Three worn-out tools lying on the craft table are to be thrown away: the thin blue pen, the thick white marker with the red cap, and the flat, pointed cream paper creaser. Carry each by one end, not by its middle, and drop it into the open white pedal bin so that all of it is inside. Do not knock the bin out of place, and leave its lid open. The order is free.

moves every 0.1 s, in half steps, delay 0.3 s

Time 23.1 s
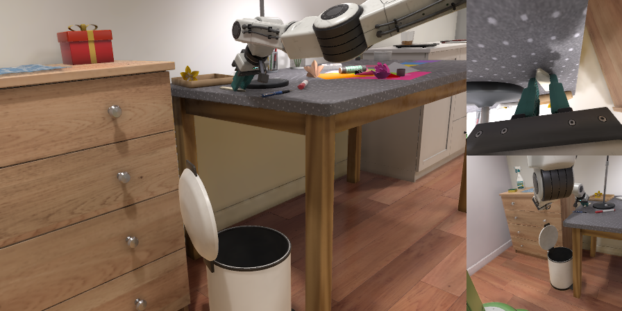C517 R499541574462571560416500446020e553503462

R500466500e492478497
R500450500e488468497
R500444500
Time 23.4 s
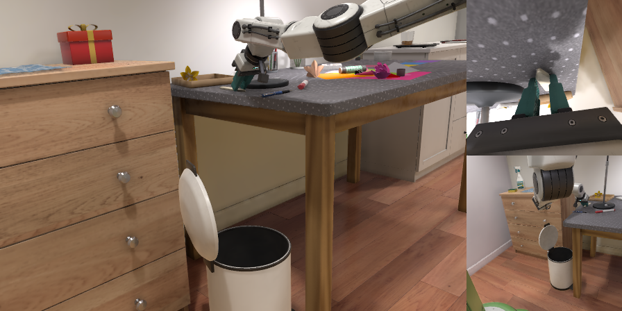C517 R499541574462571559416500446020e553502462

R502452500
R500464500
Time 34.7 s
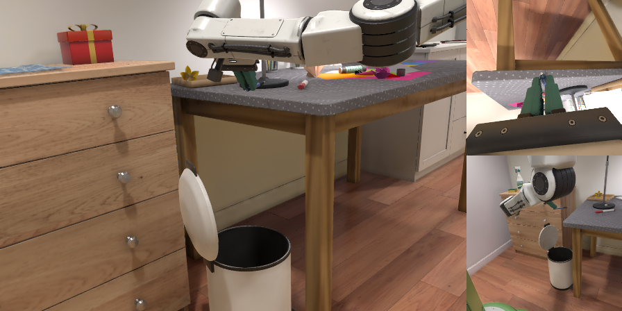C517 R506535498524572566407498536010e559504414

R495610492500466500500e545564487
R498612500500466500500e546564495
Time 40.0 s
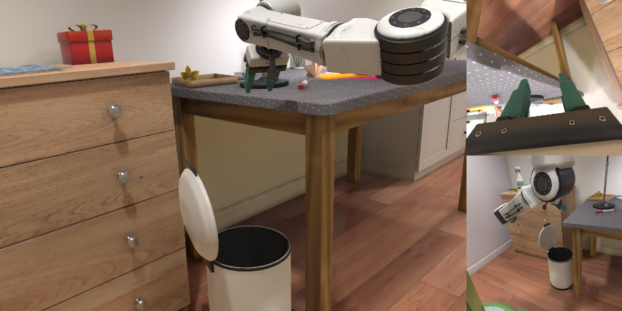C517 R514531518485573566403500477049e562505410

R565474591502524500500e471482568
R566492591502524500500
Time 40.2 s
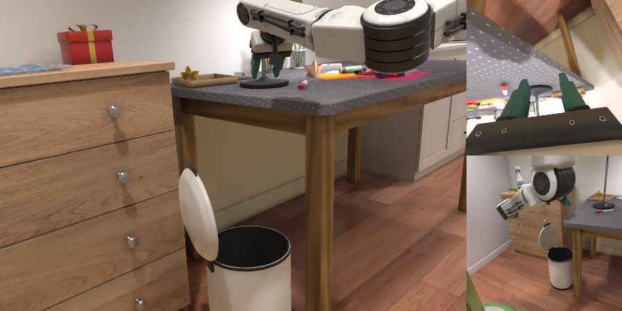C517 R520524526490573568401501484049e558502415

R566504591502524500500
R564518587502524500500
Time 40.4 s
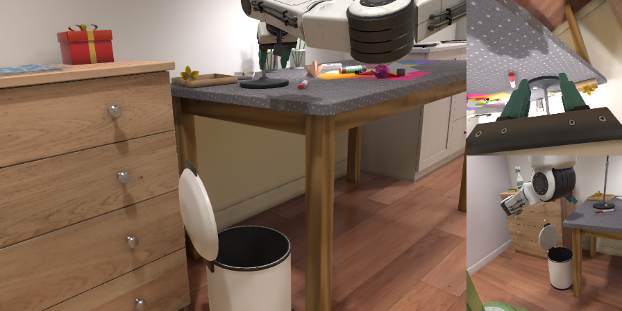C517 R527521536495573569400501493049e555500422

R559530582502524502500
R550540569500524502500
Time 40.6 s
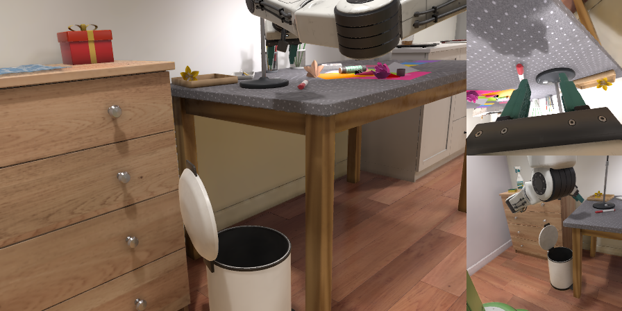C517 R534520546502572569400501501049e553500430

R543546558500522500500e504518554
R531548541502518500500
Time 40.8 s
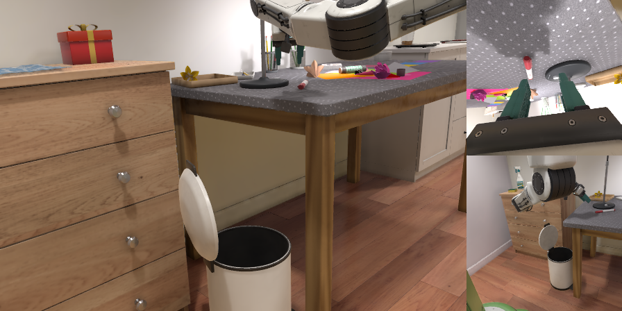C517 R540523555508572569401501510049e552502438

R521548528502514500500
R512542519
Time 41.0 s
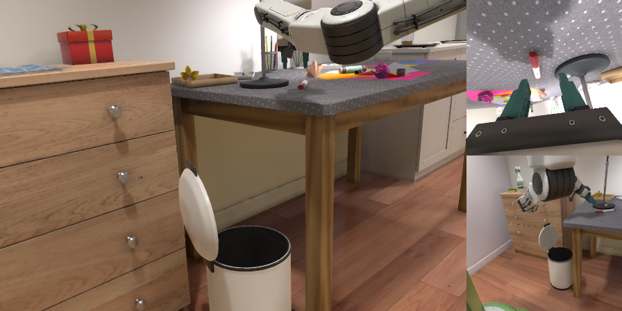C517 R545527562513572568402500519049e552504445

R505532511
R503522506
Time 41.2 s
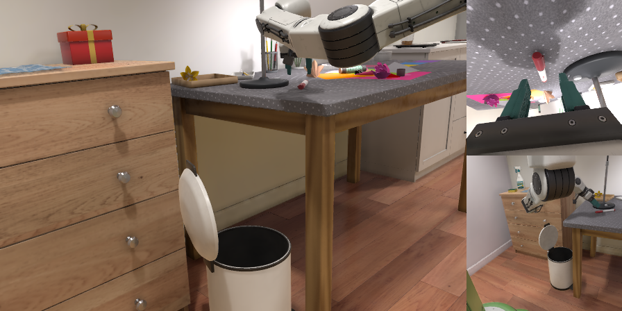C517 R548532566518572568403500525049e553507448

R500514502
R500508500
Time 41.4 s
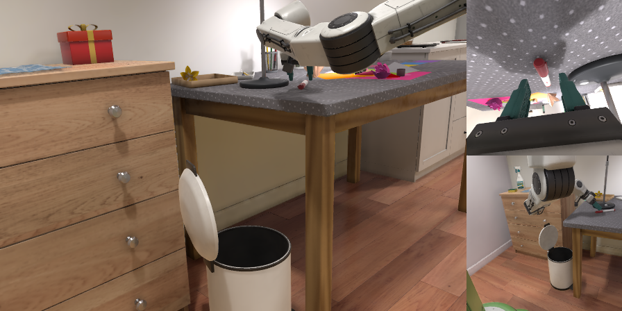C517 R549537568519571567404500527049e554509449

hold
hold
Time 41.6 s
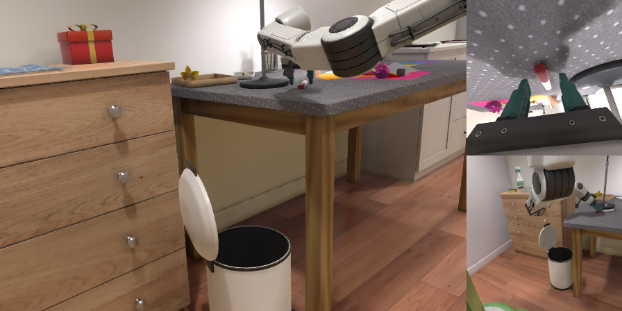C517 R549539569519571567404500527049e555510449

hold
hold
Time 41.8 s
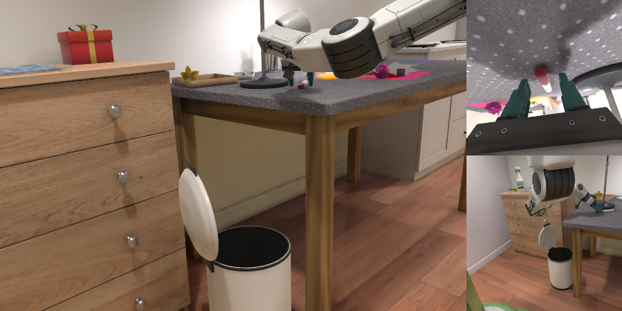C517 R549539569519571567404500527049e555510449

hold
R500498500
hold
R500498500
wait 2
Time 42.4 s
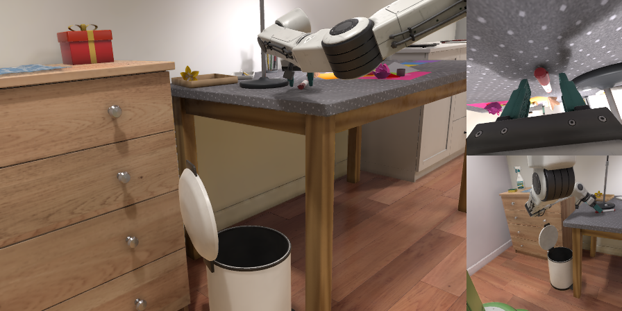C517 R549539569519571567404500527049e555510449

R502506500500500500482
R502512498500500502460
R502510498500500502460
R500502500500500500460
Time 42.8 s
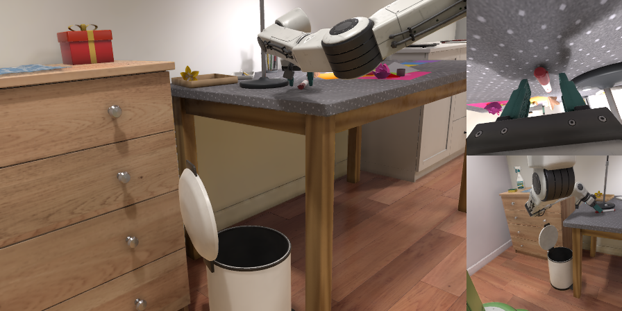C517 R549539569519571567404500527049e555510449

R500498500500500500461
R500498500
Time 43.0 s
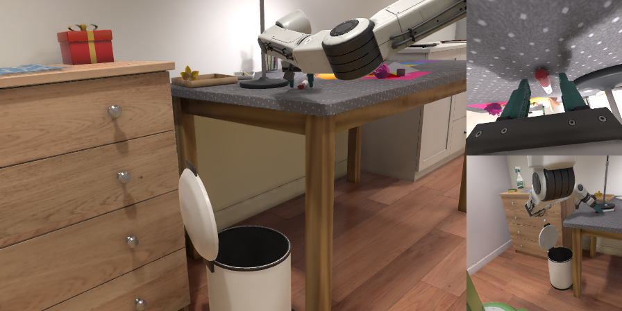C517 R549541568518572567404500527044e555511449

hold
R500496500
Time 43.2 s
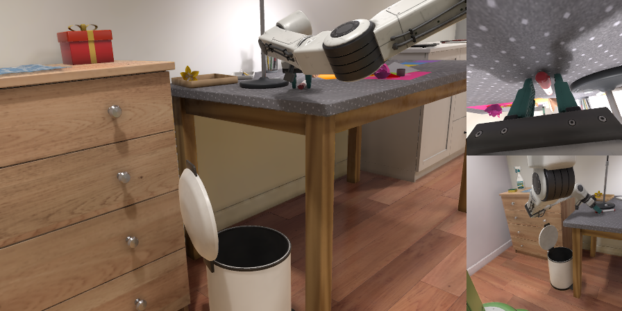C517 R549541568519572567404500527026e555511449

R500482500
R500466500e488476501
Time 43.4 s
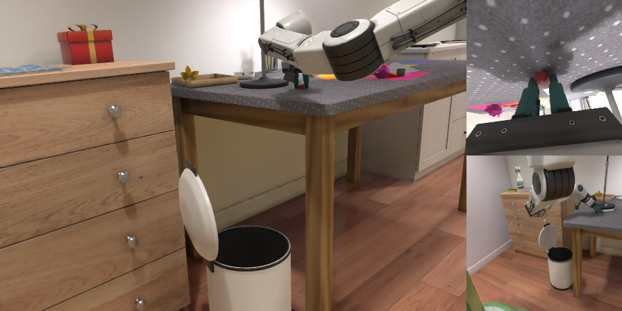C517 R549541568518572567404500527020e555511449

R500452500e486470502
R502446500e486468502
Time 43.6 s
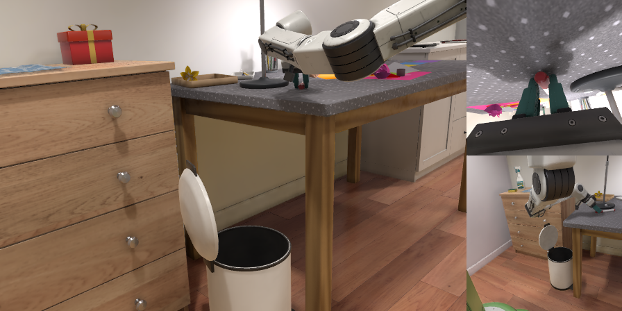C517 R549540568518572567404500527020e555510449

R502452500
R500464500
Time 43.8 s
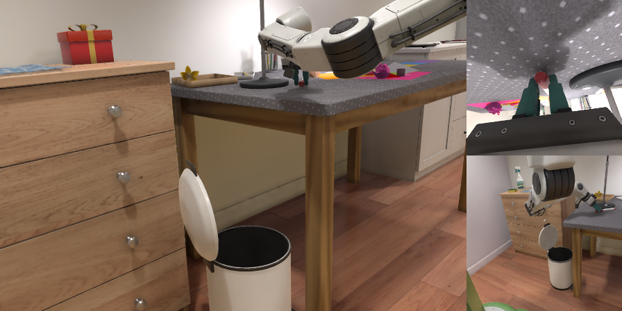C517 R549536568518572567404499527020e554507449

R500480500
hold
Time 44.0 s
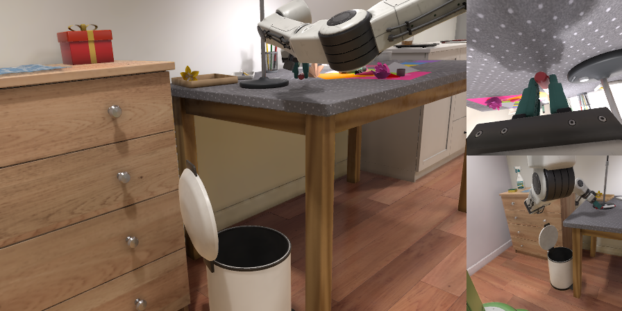C517 R549530568518572567404499527020e552504449

R500500500
hold
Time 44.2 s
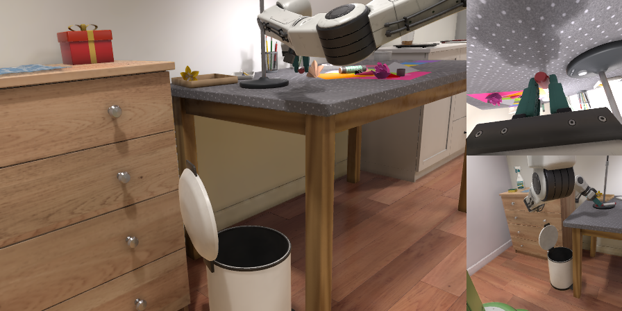C517 R549527568518572567404499527020e552503449

hold
hold
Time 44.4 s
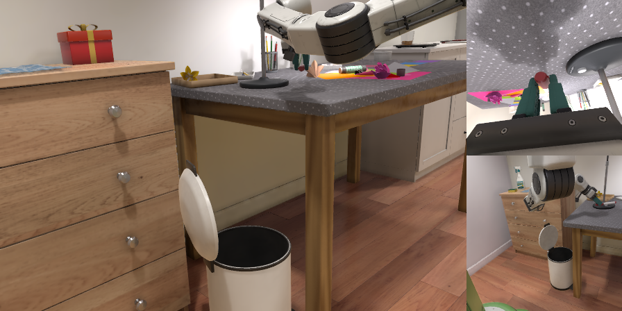C517 R549527568518572567404500527020e552503449

R494496487500496500500
R487494469502490498500
R474490447504482498500
R466486427506476497500e509508419
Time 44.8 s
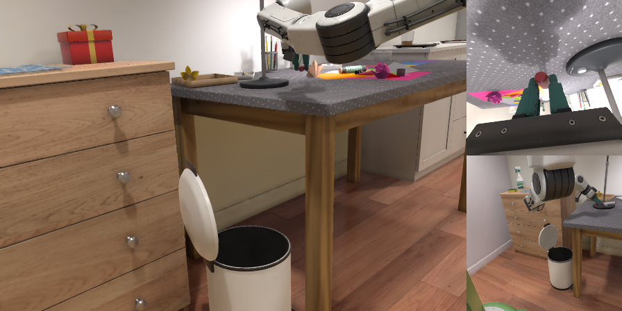C517 R549527568518572567404500527020e552503449

R458484410506472499500e515508402
R453486401504470500500e523510399
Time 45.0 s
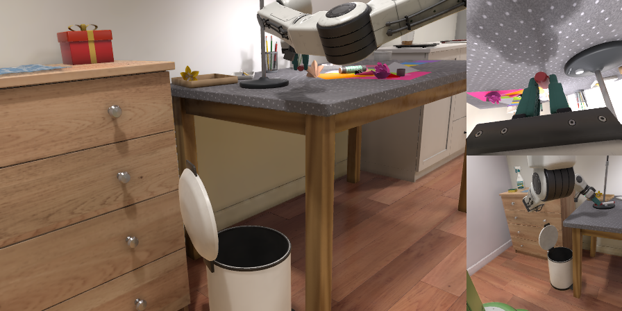C517 R547526564515571569402500522020e553504443

R448492397504470500500e529514402
R446494397504472500500e536514407
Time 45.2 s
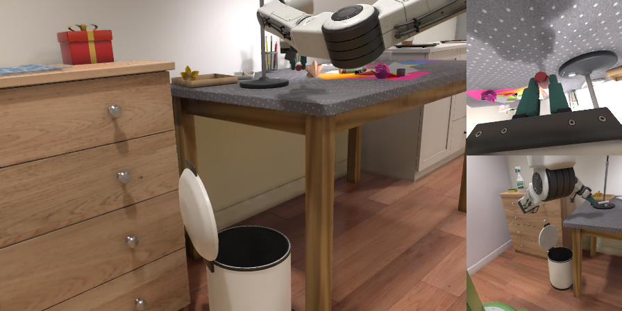C517 R543525556509569572401500512020e554505432

R443502400504474500500e541518415
R441508400504474500500e544518423
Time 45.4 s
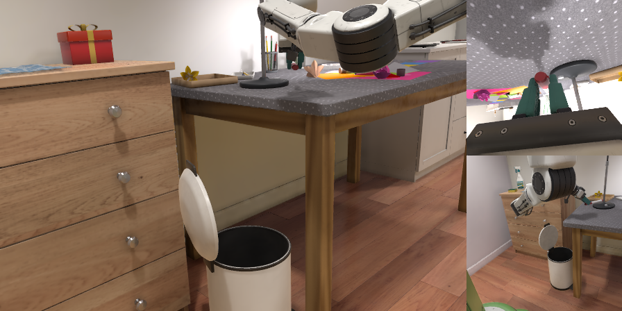C517 R538524545501568573400500501020e557506422

R439522404502474500500e547524432
R437534408502476500500e546526447
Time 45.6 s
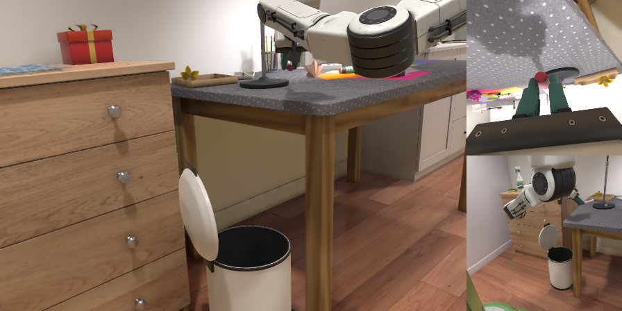C517 R533523534493567574400500491020e562508413

R439552418500478500500e546530459
R440566430500480500500e543536471
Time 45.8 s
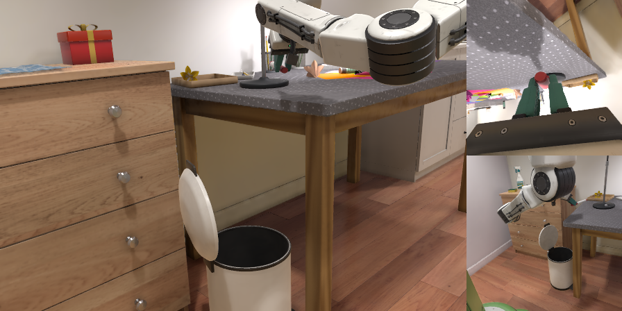C517 R526525523486566574402500481020e567511406

R448584445500480500500e541542487
R453598461500482500500e538546498
